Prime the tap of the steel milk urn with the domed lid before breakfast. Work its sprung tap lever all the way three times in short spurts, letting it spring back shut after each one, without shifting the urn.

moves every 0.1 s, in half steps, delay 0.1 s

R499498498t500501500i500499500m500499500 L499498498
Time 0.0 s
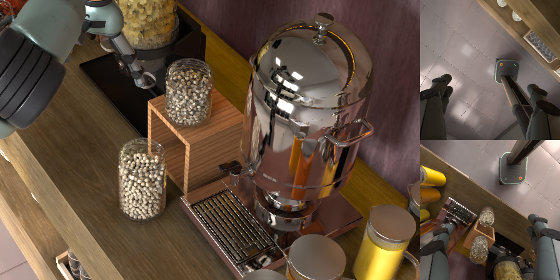C544 R463696493500600500405500531126t500425646i512574647m488574647e448639415 L288706536500600500595500469126t500575645i512426647m488426647e243638471

R503504497498498500500t500509500i500491500m500491500
R509512496497494497500t500512500i500488500m500488500
R519524497491488496500t500511500i500489500m500489500
R530536497485484494500t500508499i500490499m500490499
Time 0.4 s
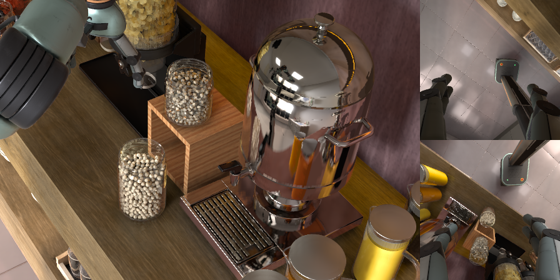C544 R465699493502600496404502526108t500437646i512562647m488562647e449640417 L288706536500600500595500469126t500575645i512426647m488426647e243638471

R538548497482480491500t500506500i500489500m500489500
R542554496480476491500t500506500i500489500m500489500
R545558495478474490500t500506500i500488500m500488500
R545556495478474488500t500507500i500489500m500489500
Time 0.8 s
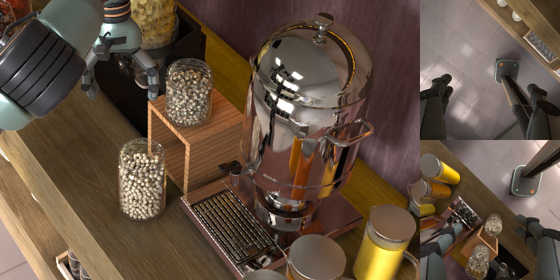C544 R474710492509598482401511509088t500444646i512549647m488549647e454642425 L288706536500600500595500469126t500575645i512426647m488426647e243638471

R543554494478472488500t500508500i500489500m500489500
R542554496476472488500t500509500i500495500m500495500
R544554497476474490500t500509500i500495500m500495500
R542552496478474490500t500509500
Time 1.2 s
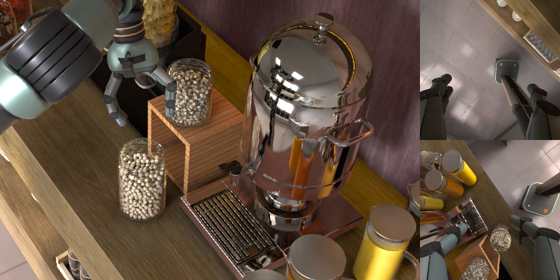C544 R484722491521593469403518487069t500454646i512540647m488540647e457644435 L288706536500600500595500469126t500575645i512426647m488426647e243638470

R542554496478474490500t500499500
R544554497478474488500t500509499i500490499m500490499
R544550497478474488500t500503500i500498500m500498500
R542550496478472490500t500512498i500493499m500493499
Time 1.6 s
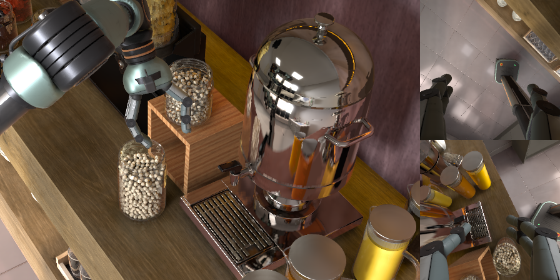C544 R493732491533586460408521468057t500460646i512534646m488534646e460646443 L288706536500600500595500469126t500575645i512426647m488426647e243638470

R538546495478474490500t500499500i500505500m500505500
R532540496482480491500t500498500
R523530498487484495500
R515516498493490496500i500502500m500502500
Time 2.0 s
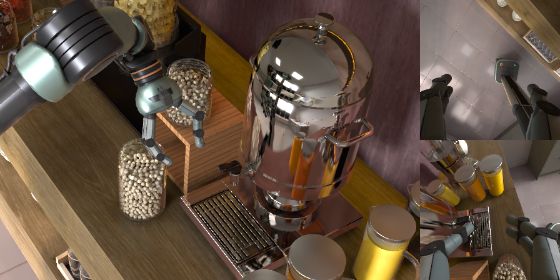C544 R502742491546576454417519448058t500462645i512537646m488537646e462652453 L288706536500600500595500469126t500575645i512426647m488426647e243638470

R507506498497494497500
hold
R499498498
R499498498500500500500
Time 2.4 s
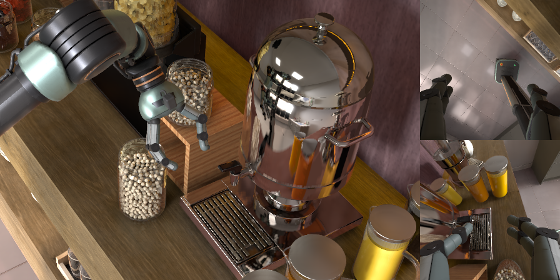C544 R503743490548575454418519446059t500461645i512537646m488537646e463653454 L288706536500600500595500469126t500575645i512426647m488426647e243638470

hold
R516504496
R540510489
R551522486
R549534487
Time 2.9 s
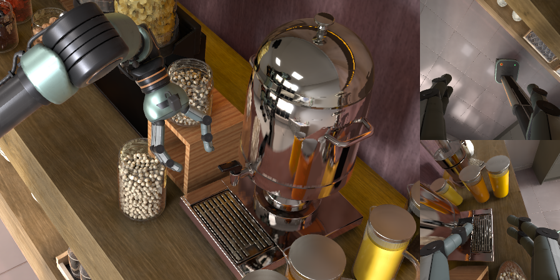C544 R508745489548575454418519446059t500461645i512537646m488537646e466657452 L287706536500600500595500469126t500575645i512426647m488426647e243638470

R531538491
R511536497
R499538498
R494548499
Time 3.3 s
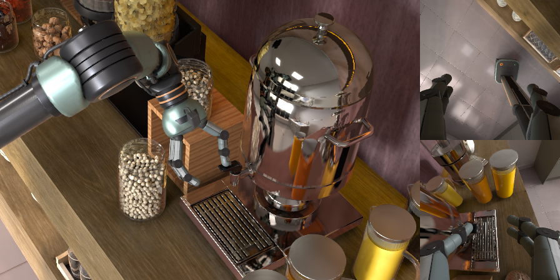C544 R514753488548574454418520446059t500461645i512537646m488537646e469661455 L288706536500600500595500469126t500575645i512426647m488426647e243638471

R496558499
R505552503t500500501
R507536504
R507518504
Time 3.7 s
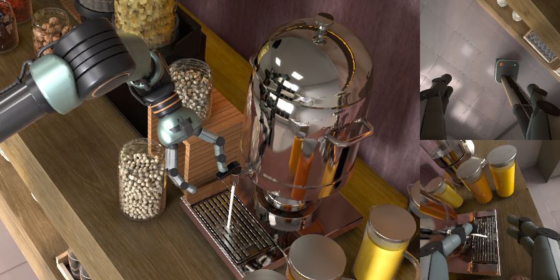C544 R513756487552573455419525447060t500460645i512537646m488537646e469663457 L285706534501600500595499469126t500575645i512426647m488426647e243638471

R509496504
R507474504 L513498507
R502468500t500500501
R499474498t500501501
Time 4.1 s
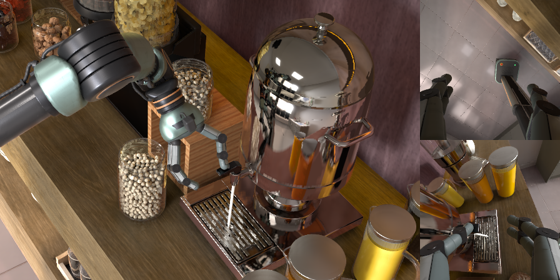C544 R514753488550574455418523447060t500461645i512537646m488537646e469661454 L288706535500600500595500469126t500575645i512426647m488426647e243638471

R497478497
R495490495t500500499
R495508495t500500499
R497524497
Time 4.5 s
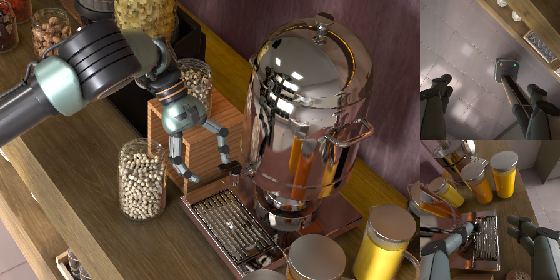C544 R514750489548575454418519446059t500462646i512537646m488537646e469660452 L288706536500600500595500469126t500575645i512426647m488426647e243638470

R498538500
R500550500
R500558500t500499501
R506550501t500497501
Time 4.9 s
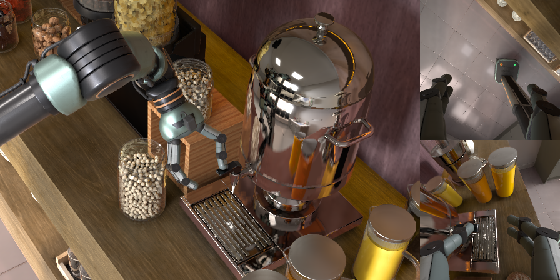C544 R513756488550573454418522446056t500464644i512537646m488537646e469662457 L286706535500600500595500469126t500575645i512426647m488426647e243638471

R508536502t500497502
R508518502t500497502
R510494502 L518498509
R510472502t500498502
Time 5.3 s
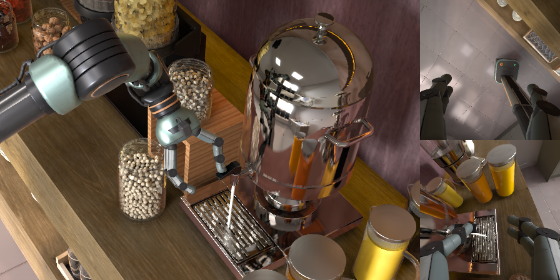C544 R512756487551573455419524447059t500462645i512537646m488537646e469662457 L286706534500600500595500469126t500575645i512426647m488426647e243638471

R506468501
R500474498t500497501
R499480498t500501499
R495492495
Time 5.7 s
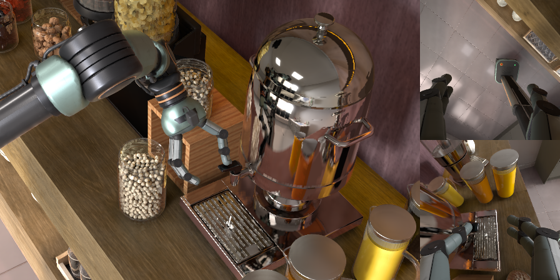C544 R514751489548575454418520446061t500460647i512537646m488537646e468660453 L288706536500600500595500469126t500575645i512426647m488426647e243638471

R495508495
R497524497
R500538500
R500550500
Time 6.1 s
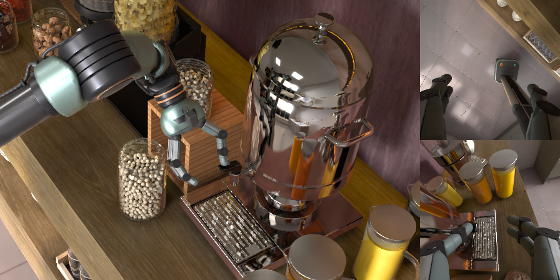C544 R513752488548575454418519446060t500461645i512537646m488537646e469661454 L288706535500600500595500469126t500575645i512426647m488426647e243638470

R500558498
R508550502
R508536502
R508518502t500499502
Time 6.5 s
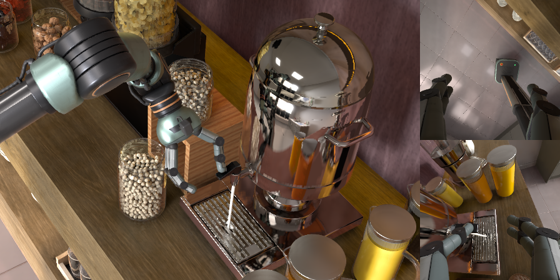C544 R512756487552573455419525447059t500461644i512537646m488537646e469663457 L285706534501600500595499469126t500575645i512426647m488426647e243638471

R510494502 L518498509
R510472502t500498502i500501500m500501500
R497462497t500487501i500510500m500510500
R481462487t500477500i500518500m500518500
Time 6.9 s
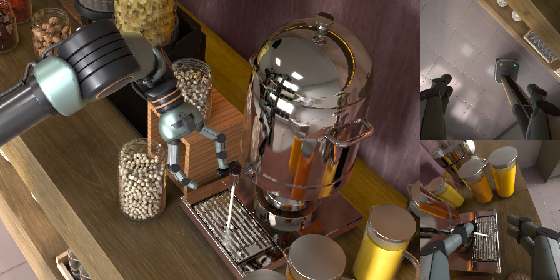C544 R514752489549574455418521446061t500460646i512538646m488538646e469660453 L288706536500600500595500469126t500575645i512426647m488426647e243638471

R456456468t500476499i500523500m500523500
R426460449t500476499i500526500m500526500
R408470438t500486500i500520500m500520500
R406480437i500512499m500512499
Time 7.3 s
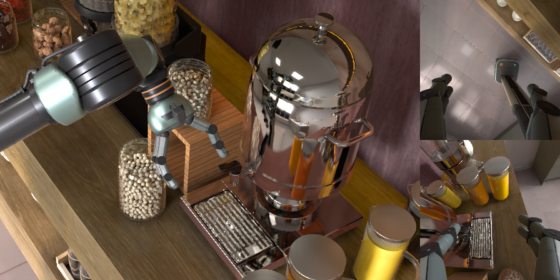C544 R505745483548575454418519446110t500435646i512562647m488562647e470659442 L288706536500600500595500469126t500575645i512426647m488426647e243638470

R415488444t500495500 L500500500
R427492453
R445496466t500498499
R461498476
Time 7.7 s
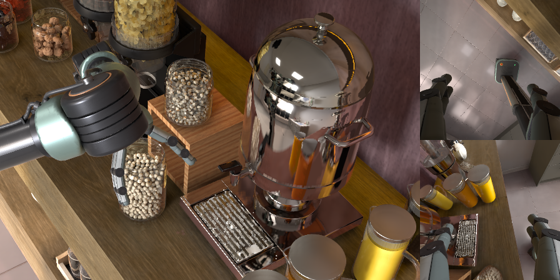C544 R486742471548575455419520445126t500424646i512574646m488574646e474665426 L288706536500600500595500469126t500575645i512426647m488426647e243638471

R479498484
hold
hold
hold
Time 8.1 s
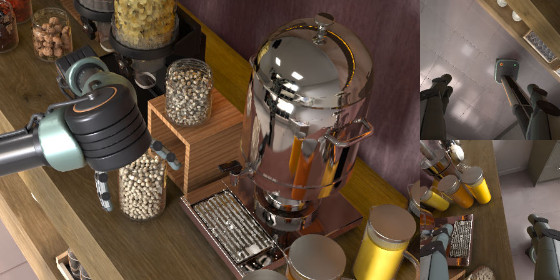C544 R482742468548575454418519446126t500425645i512574646m488574646e474667425 L288706536500600500595500469126t500575645i512426647m488426647e243638471

hold
hold
R497498497
R495498495
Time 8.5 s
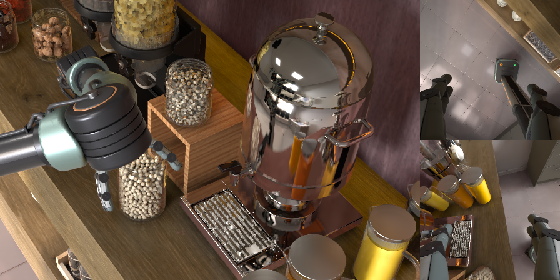C544 R482742468548575454418519446126t500425645i512574646m488574646e474667425 L288706536500600500595500469126t500575645i512426647m488426647e243638471

hold
hold
hold
hold
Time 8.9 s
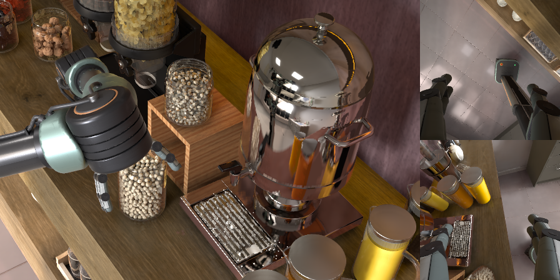C544 R482742468548575454418519446126t500425645i512574646m488574646e475667424 L288706536500600500595500469126t500575645i512426647m488426647e243638471

hold
hold
hold
hold
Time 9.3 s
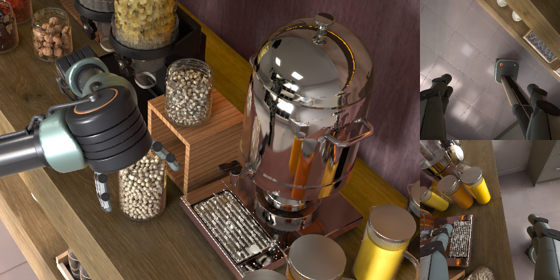C544 R482742468548575454418519446126t500425645i512574646m488574646e475667425 L288706536500600500595500469126t500575645i512426647m488426647e243638471

R499498498
hold
hold
hold
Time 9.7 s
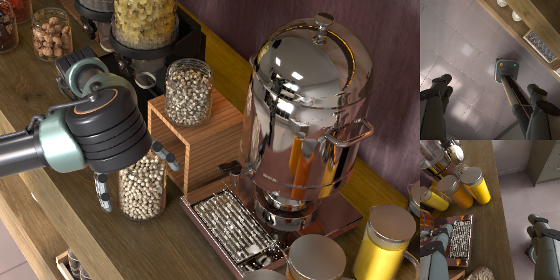C544 R482742468548575454418519446126t500425645i512574646m488574646e475667425 L288706536500600500595500469126t500575645i512426647m488426647e243638471

hold
hold
hold
hold
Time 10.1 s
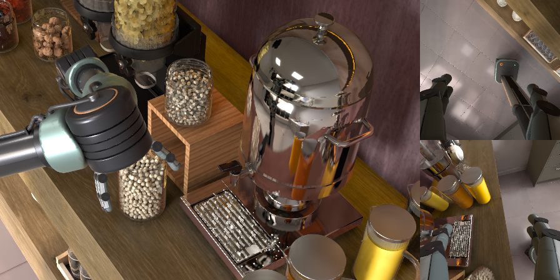C544 R482742468548575454418519446126t500425645i512574646m488574646e475667425 L288706536500600500595500469126t500575645i512426647m488426647e243638471

hold
hold
hold
hold
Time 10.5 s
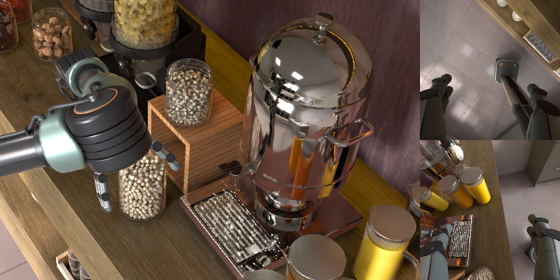C544 R482742468548575454418519446126t500425645i512574646m488574646e475667425 L288706536500600500595500469126t500575645i512426647m488426647e243638471

hold
hold
hold
hold
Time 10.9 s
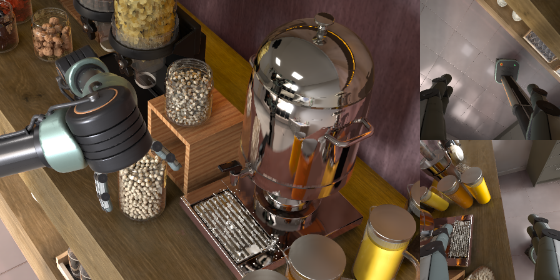C544 R482742468548575454418519446126t500425645i512574646m488574646e475667425 L288706536500600500595500469126t500575645i512426647m488426647e243638471

hold
hold
hold
hold
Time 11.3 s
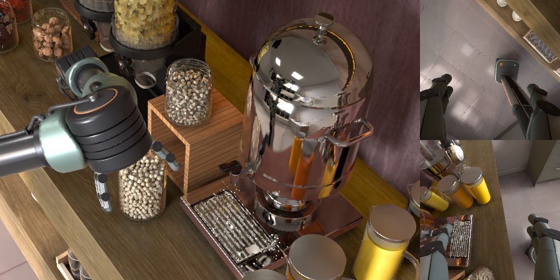C544 R482742468548575454418519446126t500425645i512574646m488574646e475667425 L288706536500600500595500469126t500575645i512426647m488426647e243638471

done
